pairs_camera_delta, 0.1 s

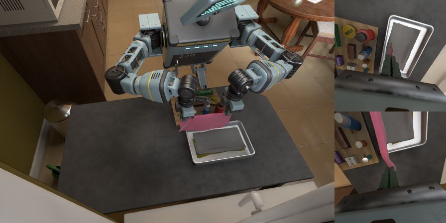R 79 31 885, 1 59 81, 15 80 -58, 3. L 282 5 901, 2 58 81, 16 80 -58, 3. Base. Camera 925, -1 -58 -81

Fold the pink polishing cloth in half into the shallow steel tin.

R: position x=-1 y=+0 z=+0 grip=+1 | L: position x=-1 y=+0 z=+0 grip=+1 | base forward=+2 left=+20 turn_left=-0.1
